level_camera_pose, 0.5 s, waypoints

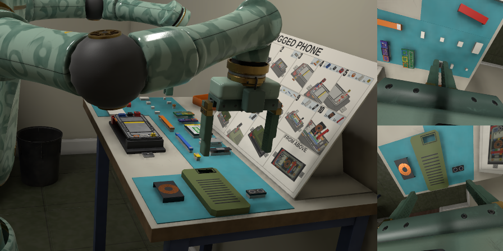R 114 292 752, 1 100 0, 94 -1 34, 110. L -24 349 1294, 0 100 0, -36 0 93, 8. Base. Camera 403, 3 33 94, 100 -10 0
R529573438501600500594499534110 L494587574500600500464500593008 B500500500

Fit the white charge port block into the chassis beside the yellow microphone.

L488584524500600500464500593000
